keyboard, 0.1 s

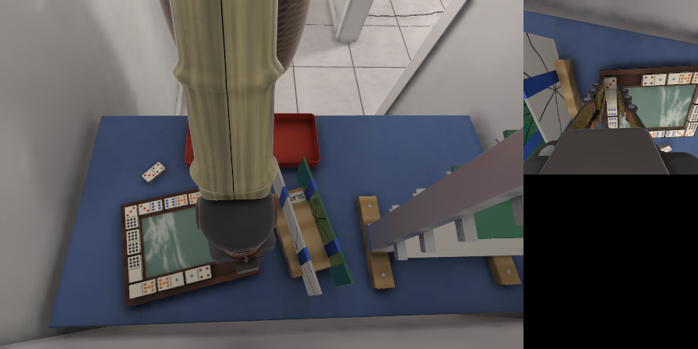R -14 560 83, 0 100 -1, -97 0 -24, 24. Base. Camera 1374, 3 91 41, 100 -4 0

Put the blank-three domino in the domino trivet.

> f1 q1 x10
